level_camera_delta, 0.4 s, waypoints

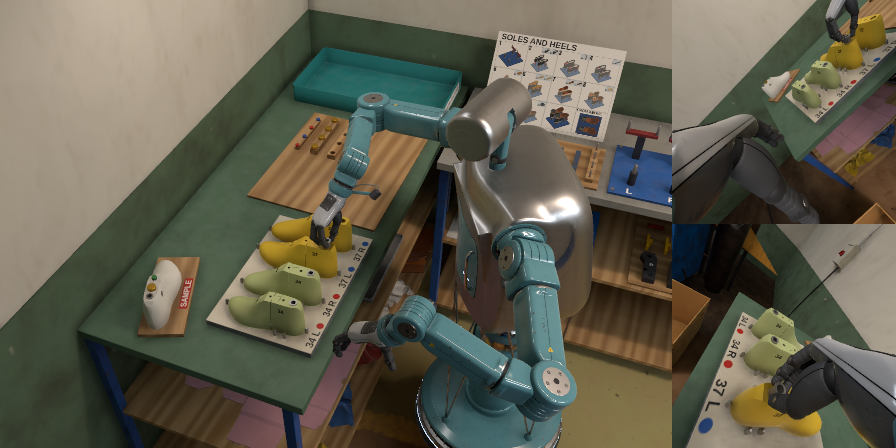R -61 1307 1368, -2 100 0, -75 -2 -66, 9, tips 15 33 124, 24 57 126, 6 56 125. L 31 1249 941, 0 100 0, 91 0 -41, 96, tips 15 12 123, 21 -106 124, 4 -106 125. Base. Camera 2246, -2 67 74, 100 3 0

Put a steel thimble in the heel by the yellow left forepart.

R500503500500491500491t501505499i498496499m500498499 L500500500500500500500t500500500i500500500m500500500
